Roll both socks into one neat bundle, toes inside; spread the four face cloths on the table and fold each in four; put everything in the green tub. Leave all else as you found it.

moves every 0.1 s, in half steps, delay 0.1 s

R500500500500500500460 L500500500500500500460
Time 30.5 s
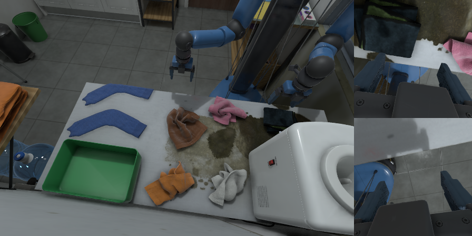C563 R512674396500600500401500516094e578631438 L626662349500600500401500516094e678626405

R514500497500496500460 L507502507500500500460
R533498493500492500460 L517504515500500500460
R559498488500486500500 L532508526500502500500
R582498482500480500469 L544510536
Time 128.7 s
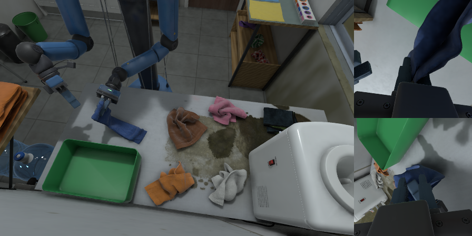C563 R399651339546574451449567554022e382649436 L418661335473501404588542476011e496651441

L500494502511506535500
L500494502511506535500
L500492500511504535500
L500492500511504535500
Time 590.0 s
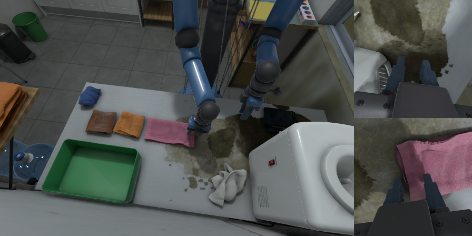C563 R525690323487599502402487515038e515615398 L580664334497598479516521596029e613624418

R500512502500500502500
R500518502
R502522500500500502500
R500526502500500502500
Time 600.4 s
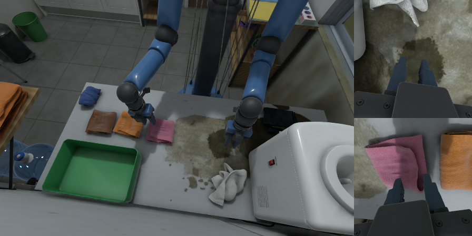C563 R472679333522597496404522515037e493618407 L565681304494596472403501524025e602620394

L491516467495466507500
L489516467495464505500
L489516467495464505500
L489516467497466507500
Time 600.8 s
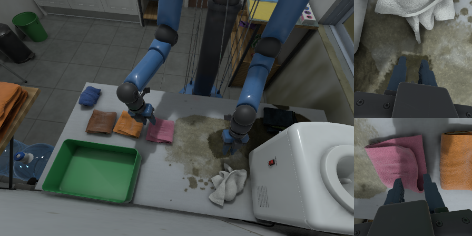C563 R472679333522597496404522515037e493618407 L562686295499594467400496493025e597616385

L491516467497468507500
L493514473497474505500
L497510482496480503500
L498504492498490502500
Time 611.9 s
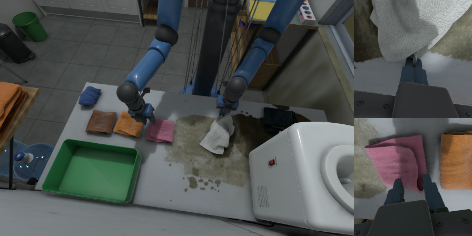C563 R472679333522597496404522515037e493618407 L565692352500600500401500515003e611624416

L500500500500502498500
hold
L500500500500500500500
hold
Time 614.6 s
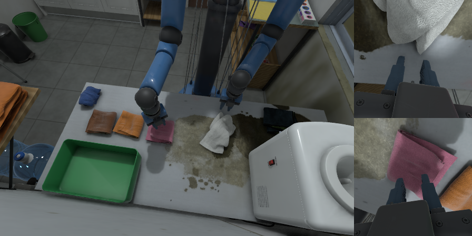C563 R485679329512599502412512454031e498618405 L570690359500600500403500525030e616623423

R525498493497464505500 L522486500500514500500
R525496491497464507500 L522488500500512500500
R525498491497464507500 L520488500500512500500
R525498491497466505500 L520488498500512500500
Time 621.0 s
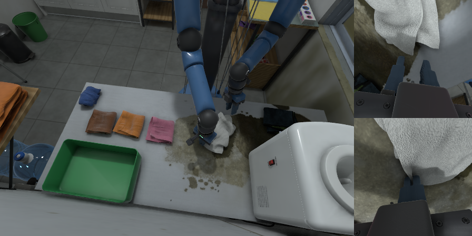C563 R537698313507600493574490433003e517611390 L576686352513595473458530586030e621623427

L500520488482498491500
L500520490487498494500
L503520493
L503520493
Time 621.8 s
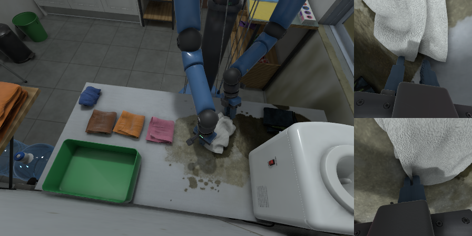C563 R537698313507600493574490433003e517611390 L576693349519591463458542581030e620623426

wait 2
L500502498500500500470
L501504496
L503506495
L503506495
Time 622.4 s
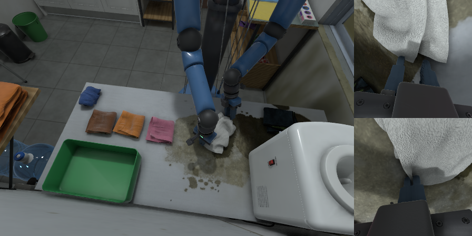C563 R537698313507600493574490433003e517611390 L577694348519591463458542581030e620623426

L501504496
L501504496
L501504496
hold
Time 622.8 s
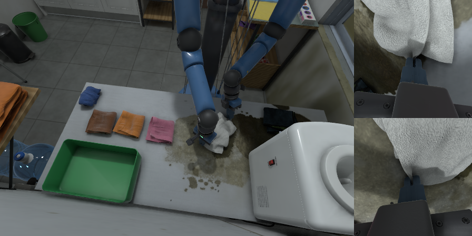C563 R537698313507600493574490433003e517611390 L577695347519591463458542581002e619623425

hold
hold
hold
R499498504500504500500 L502494498502498500500
R497490505497508496500 L502486498502496502500
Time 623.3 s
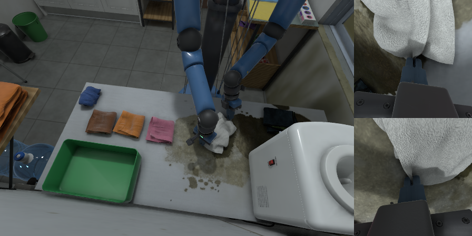C563 R537698313507600493573490432003e516611390 L577695347519591464458541581002e619623425

R495476503493510493500 L499478496505494503500
R492464502490512490500 L499470496507492503500
R493460504488514490500 L501466494507492503500
R491460504488516490500 L501468494505492505500
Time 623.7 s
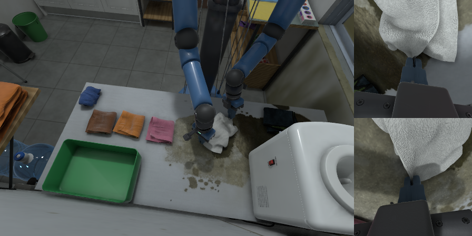C563 R536692314512598486567482428003e514615397 L577690346519593468453537580002e619623425

R492460502488516490500 L501468494505492505500
R492462502490514490500 L501470496507492503500
R494470501492512491500 L499476496507494503500
R496480501495508495500 L499482496504496501500
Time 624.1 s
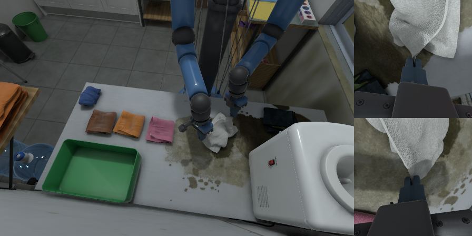C563 R534684315516596477557472423003e511619406 L578683345517595473447532579002e617623424

R498490500497504496500
R500496500498502498500 L500498500500498500500
hold
R500500500
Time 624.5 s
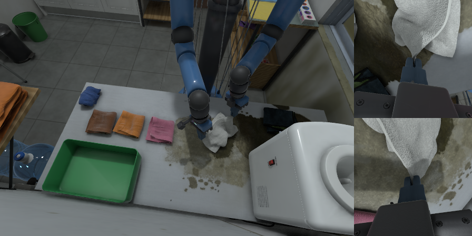C563 R534682315518595474554469422003e511620408 L577682345517595475446531578002e616623423

hold
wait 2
R490484500498506500500 L496482491498506500500
R480464502496512499500 L492464481496512499500
R468444502495520497500 L486446470495520497500
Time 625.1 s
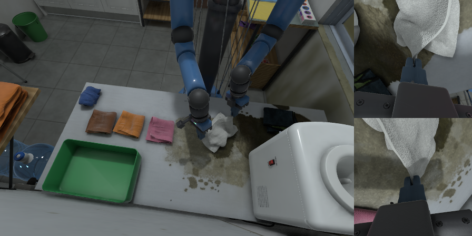C563 R533679314517595472551468420003e510620409 L577679343516595473448531580002e616623422

R460432504495526497500 L480432463493526497500
R456426505493528495500 L480424459491526496500
R456426505493526495500 L479424457491526496500
R457428500493526497500 L477428454493528497500
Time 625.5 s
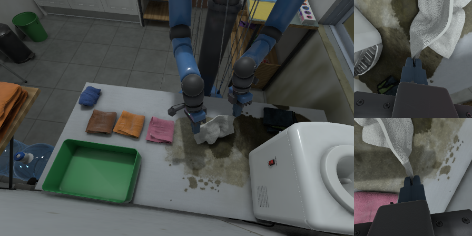C563 R524664316514593465535462414003e508621414 L573664335513593465465537586002e613624419

R458430496491528498500 L478430449493528497500
R462434491491526498500 L477432447491526498500
R463436489492526500500 L477434443489524498500
R467438486492524500500 L474438440490524500500
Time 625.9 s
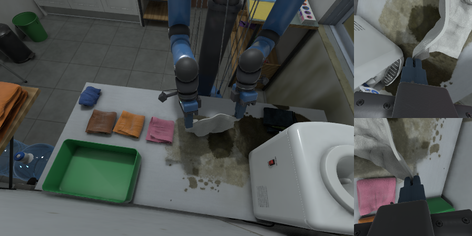C563 R515649314508590457516456412003e507622416 L568649324507591458483542589002e608623411

R466440484492524500500 L476440440492524500500
R468440484492526500500 L476440440491524498500
R468440484492526500500 L476440440490526500500
R472448483492522500500 L479448443490522500500
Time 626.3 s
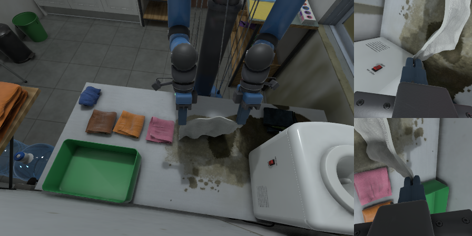C563 R507634311498587450497450413003e507620411 L561634309498587451502549587002e600620398

R480458480494516499500 L481456447492516500500
R487466474494512501500 L488466447494512499500
R490474469494510501500 L492474451496510501500
R495482474496508501500 L496482460496508501500
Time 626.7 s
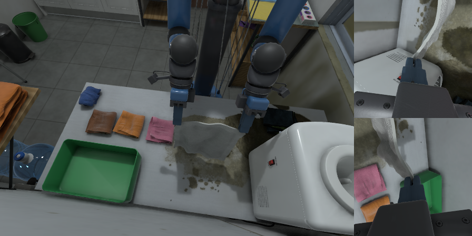C563 R503627306493585447489447416003e506619407 L558627299493585448511553584002e597618390

R497488482498506500500 L498486470496506501500
R498492492498504500500 L497492486
R500496498
hold
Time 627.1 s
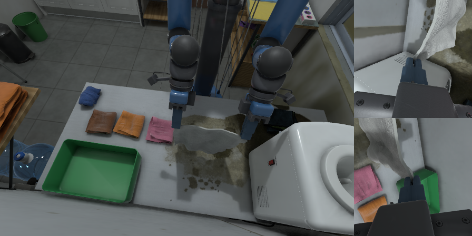C563 R502625303491584446486445418003e507618403 L558625293491584447513554583002e595616385

L500500502
hold
hold
hold
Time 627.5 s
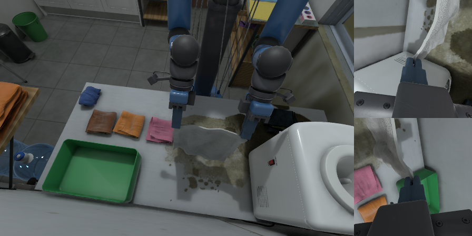C563 R502625303491584446486445418003e507618403 L558625293491584446513554583002e595616386

hold
hold
hold
hold
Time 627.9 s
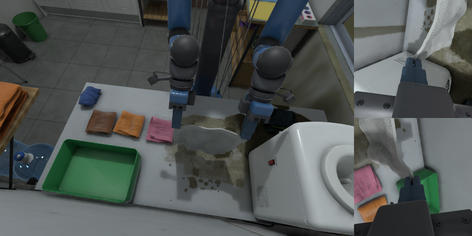C563 R502625303491584446486445418003e507618403 L558625293491584446513554583002e595616386

hold
hold
hold
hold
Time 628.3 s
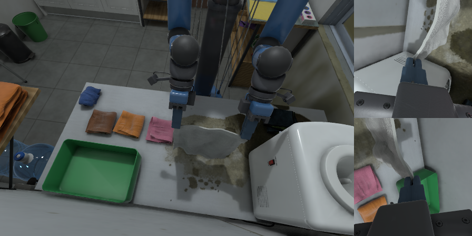C563 R502625303491584446486445418003e507618403 L558625293491584446513554583002e595616386

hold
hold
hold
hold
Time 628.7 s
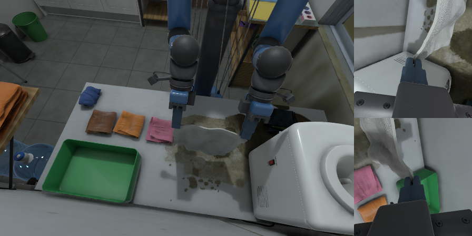C563 R502625303491584446486445418003e507618403 L558625293491584446513554583002e595616386

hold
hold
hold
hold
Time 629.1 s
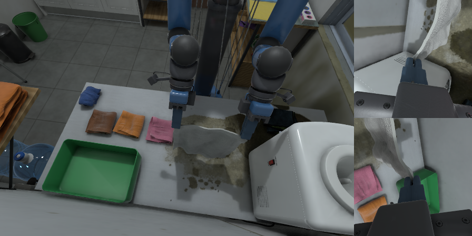C563 R502625303491584446486445418003e507618403 L558625293491584446513554583002e595616386

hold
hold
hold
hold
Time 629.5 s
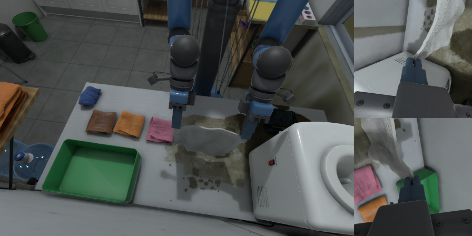C563 R502625303491584446486445418003e507618403 L558625293491584446513554583002e595616386

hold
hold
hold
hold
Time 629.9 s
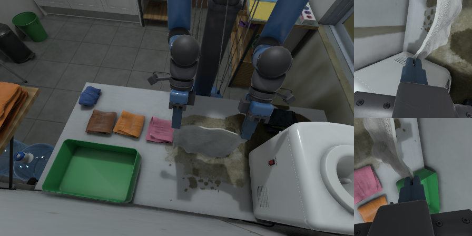C563 R502625303491584446486445418003e507618403 L558625293491584446513554583002e595616386

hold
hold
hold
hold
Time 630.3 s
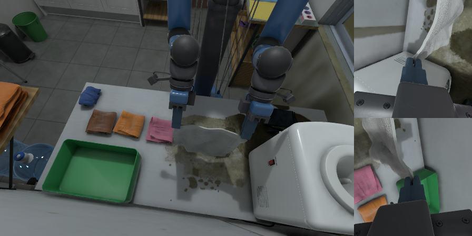C563 R502625303491584446486445418003e507618403 L558625293491584446513554583002e595616386

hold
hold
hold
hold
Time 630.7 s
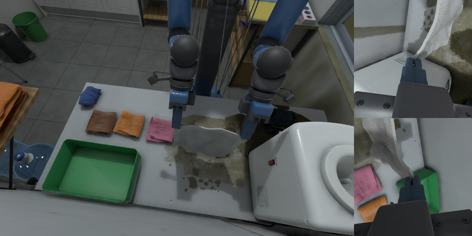C563 R502625303491584446486445418003e507618403 L558625293491584446513554583002e595616386

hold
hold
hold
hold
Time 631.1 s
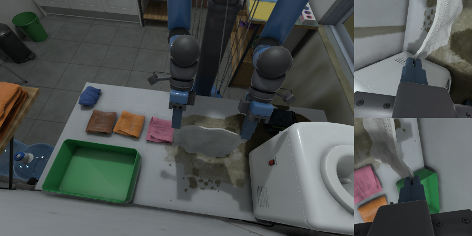C563 R502625303491584446486445418003e507618403 L558625293491584446513554583002e595616386

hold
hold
R498504490 L498504490
R496510478 L498510478
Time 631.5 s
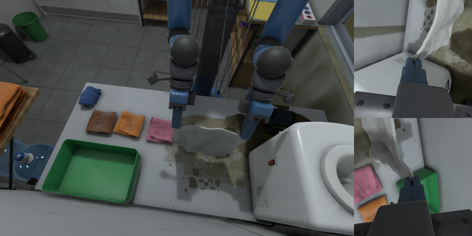C563 R502625302491584446486445418003e507617402 L558625293491584446513554583002e595616385

R493514465 L497516464
R491518457 L495520456
R493522453 L495520452
R493524456 L495522456
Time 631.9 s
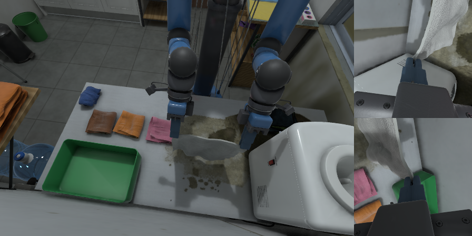C563 R501628294491584446486445417003e506616398 L557629285491584447513554583002e594614382

R498528478 L500528478
R502534508 L503534505
R508536541504500499500 L508534541504500499500
R513534567510500498500 L514532569510502498500
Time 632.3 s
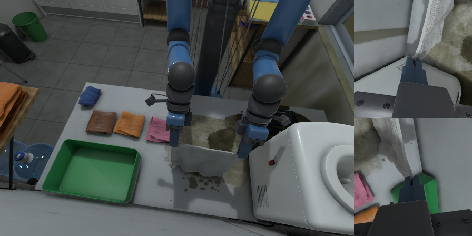C563 R501637293491584447486446417003e506616399 L557637284491585448513553584002e595614382

R516534580512500498500 L516534580512502498500
R517538584514500497500 L515540585514500497500
R515546585518500497500 L513546585516500497500
R513552585520500496500 L513552585518500498500
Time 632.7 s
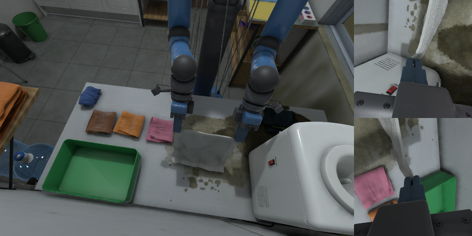C563 R504645312493590456485456412003e507621412 L561645302493590456515544588002e600620394

R513556585518500497500 L515556585520500498500
R514558583518500498500 L515558585518500497500
R514562581516500499500 L512560581516500497500
R511566577516500497500 L511564575516500497500
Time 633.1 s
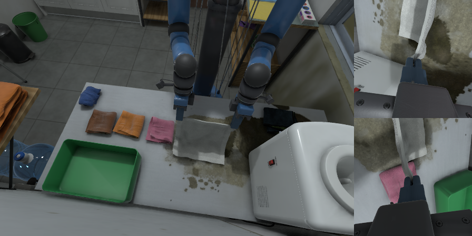C563 R508658330494595468484467407003e507623426 L564658320495595468515532593002e606623406

R510568573514500497500 L510568573514500497500
R512570569514500497500 L512572571514500497500
R512572571514500497500 L512572571514500499500
R512570571512500498500 L510570571512500500500
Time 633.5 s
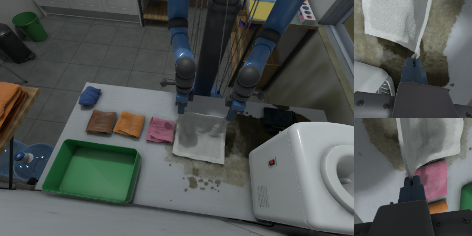C563 R510674346496597478484478404003e506624438 L566674336496598478516522596002e611624416

R512570569512500498500 L510568571512500500500
R511566567514500497500 L512566569514500497500
R507554556510500498500 L509556555510500498500
R506544542506500499500 L506544542506500499500
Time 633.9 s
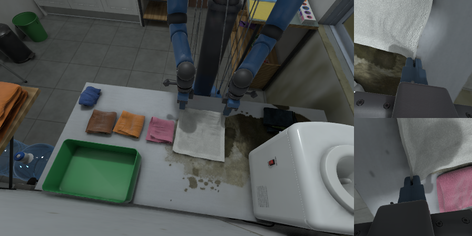C563 R512688360498599486483486402003e505623447 L569688350498599486516514598002e616623423

R505540538 L505538538504500499500
R507536535504500499500 L505536536504500501500
R506530529 L506530529504500501500
R504520522502500500500 L504520522
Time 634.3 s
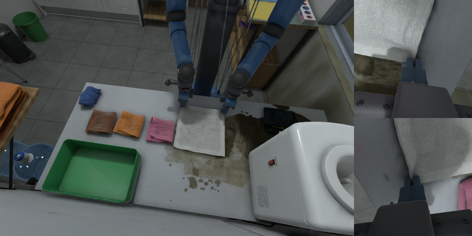C563 R514695366498599489483488402003e504622451 L570695357498599489516511598002e619623426

R500510512 L502510512
L501504504
hold
hold
R500500500500500500527 L500500500502500500528
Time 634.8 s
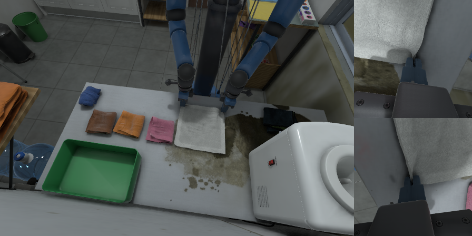C563 R514697369498599489483489402003e504622453 L570697359498599490516511598002e620623427

hold
hold
hold
hold
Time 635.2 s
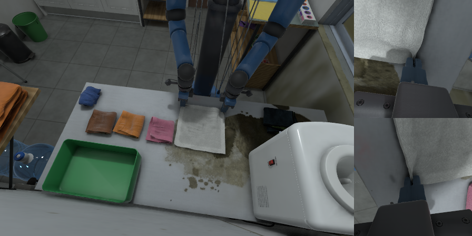C563 R514697369498599489483489402008e504622453 L570697359498599490516510598007e620623427

hold
hold
R502498502 L498498502
R503496504 L499496504
R501494504 L499494504
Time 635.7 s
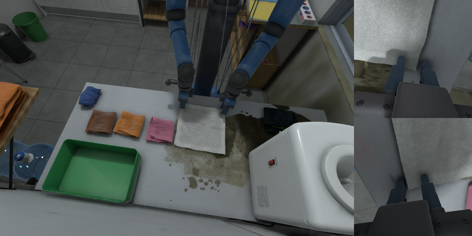C563 R514697369498599489483489402030e504622453 L570697360498600490516510598030e620623427

R501494504 L499492504
R501494504 L499492504
R501492504 L500492502
R500492502 L500494500
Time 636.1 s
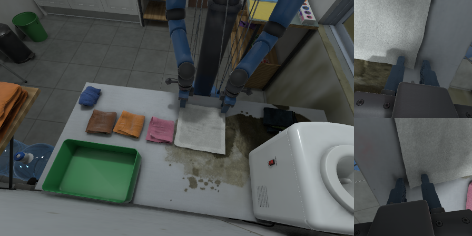C563 R514696370498599489483489402030e503622454 L570696361498600490516510598030e620623428

L500496500
R500498500
hold
hold
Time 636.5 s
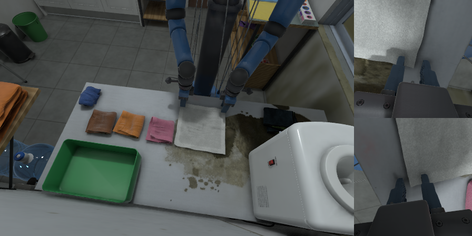C563 R514695370498599489483489402030e503622454 L570695361498600490516510598030e620623428

hold
R500504500502500500500 L500502498500502498500
R500506498 L499506494
R501510494504502501500 L498512490502502500500
R501514494 L498516490502502500500
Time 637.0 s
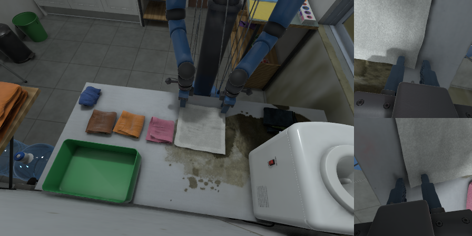C563 R514696370498600490483490402030e503622453 L570696360499600490517510598030e620623427

R499514496 L501516494
R500512500 L502512498
R500506500 L500506500
hold
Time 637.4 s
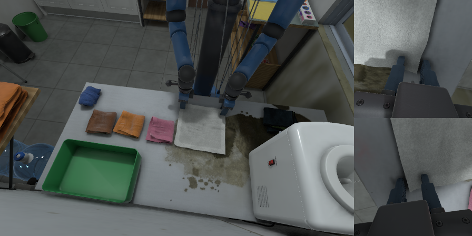C563 R514699369498600491483491402030e504622451 L570699359499600491518509598030e618623425

hold
R500504500502500500470 L500502500500502500470
hold
hold
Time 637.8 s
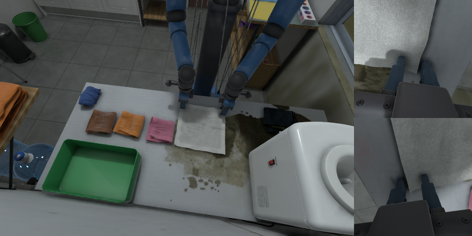C563 R514699369498600492483491402030e504622451 L569699359498600491518509598030e618623425

hold
hold
hold
hold
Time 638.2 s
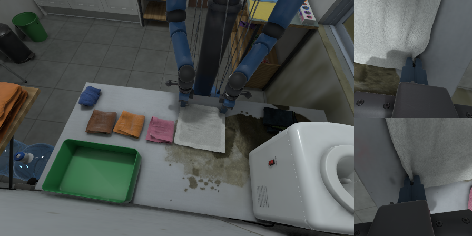C563 R514698368498600491483491402004e504622451 L569698358498600491519510598003e618623425

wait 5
R498496500 L500496498
R497486496 L499486496
R498474490 L498472490
R497464486 L498464488498500500500
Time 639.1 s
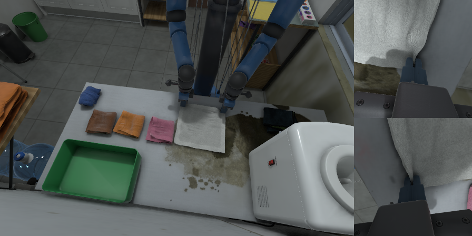C563 R514697368498600492483492402003e504622451 L569697358498600491519509598003e618623425

R498468488 L498468490
R500478492 L499478494498500500500
R499488496 L499488496
L500496498
